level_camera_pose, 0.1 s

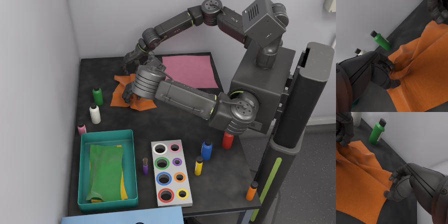R -145 1058 1246, 0 100 0, -99 0 -12, 31, tips 13 19 104, 18 62 105, 4 63 105, -10 63 103, -23 65 92. L -126 1074 1084, 0 100 0, 99 0 12, 33, tips 12 -17 105, 18 -62 105, 3 -62 105, -10 -63 102, -23 -64 92. Base. Camera 1107, 2 73 68, 100 -3 0
R464764562500600500401500488031t500500500i500500500m500500500r500500500l500500500 L469769521500600500599500512033t500500500i500500500m500500500r500500500l500500500 B500500500

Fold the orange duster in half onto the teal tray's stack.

R465763562501600499401501488033t500498500i500501500m500499500l500499500 L469765521500600500599500511033
